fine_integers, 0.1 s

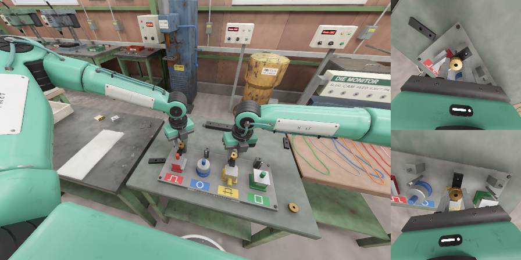R 484 -58 111, 0 0 -100, 34 -94 0, 31. L 485 172 110, 0 0 -100, 69 -73 0, 31. Base. Camera 135 20 558, 70 17 -69, 24 -97 0
48398,-5766,11055,-30932,-5444,-54,3055,48473,17210,11016,-29165,-11581,61,3050,0,0,0

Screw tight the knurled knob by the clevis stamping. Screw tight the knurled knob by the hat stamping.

48392,-5761,10988,-31362,1928,-41,2612,48593,17152,11029,-31038,-4587,63,2664,12,7,0
